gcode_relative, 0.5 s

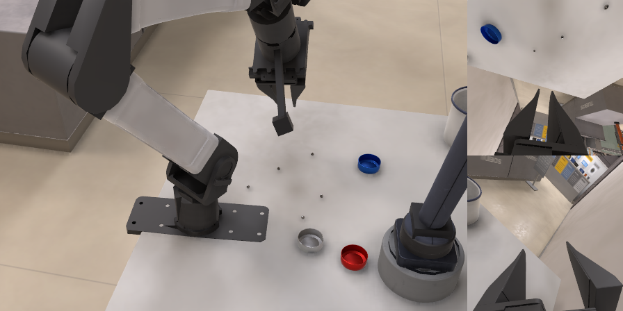R 271 -314 118, 91 14 -38, 38 -60 70, 75. L 233 189 95, 51 -13 -85, 7 99 -11, 20. Camera -513 156 611, 76 12 -64, 14 -99 -2

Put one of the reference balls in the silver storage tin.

T2 G91 G1 X-21.7 Y-48.1 Z-43.8 A7.1 B-7.2 C-8.0 S20.5
